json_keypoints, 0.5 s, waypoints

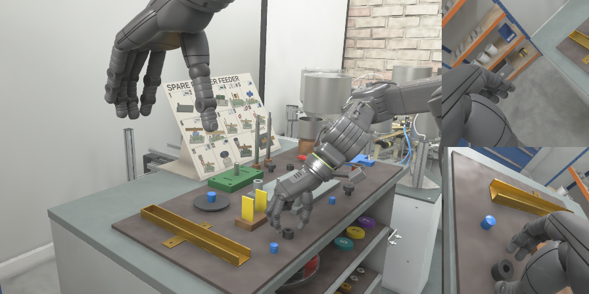R 367 105 35, 3 4 -100, 64 77 5, 32, tips 12 17 104, 20 62 105, 5 61 105, -8 34 55, -18 33 50. L 300 455 324, 0 0 -100, -100 0 0, 81, tips 13 10 103, 18 -89 104, 3 -90 105, -11 -90 102, -24 -88 86. Base. Camera 29 688 397, 64 -71 -29, -75 -67 0
{"right": {"points": [362.6, 99.7, 154.5, 350.1, 84.6, 33.2, 383.5, 124.7, 36.1], "thumb": [12.3, 16.6, 104.3], "index": [20.4, 61.6, 105.5], "middle": [5.3, 61.5, 104.9], "ring": [-8.4, 33.6, 55.3], "little": [-18.1, 33.2, 49.9]}, "left": {"points": [300.4, 454.5, 444.0, 249.7, 454.6, 324.2, 350.3, 454.6, 323.8], "thumb": [12.6, 10.4, 103.3], "index": [17.7, -89.1, 104.2], "middle": [3.3, -89.6, 105.2], "ring": [-10.6, -90.1, 102.1], "little": [-23.7, -87.9, 85.7]}, "base": [0.0, 0.0, 0.000]}

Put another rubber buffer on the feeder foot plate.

{"right": {"points": [362.4, 99.7, 144.5, 352.5, 87.5, 23.4, 381.1, 121.9, 25.9], "thumb": [12.3, 22.6, 104.3], "index": [20.4, 55.6, 105.5], "middle": [5.3, 56.5, 104.9], "ring": [-8.4, 33.7, 53.6], "little": [-17.6, 32.5, 50.3]}, "left": {"points": [300.6, 453.7, 444.1, 249.7, 454.1, 324.3, 350.3, 454.2, 323.9]}, "base": [0.0, 0.3, 0.000]}
